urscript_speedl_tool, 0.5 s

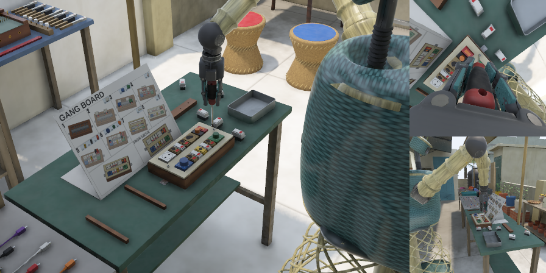R 10 917 1493, 0 100 0, 100 0 -9, 28. Base. Camera 1905, -1 59 81, 100 2 0

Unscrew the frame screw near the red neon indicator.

speedl(in_tool([0.009, -0.013, 0.000, -0.01, 0.00, 2.08]), a=5)
rq_move(255)
set_base([0.000, 0.000, 0.000])
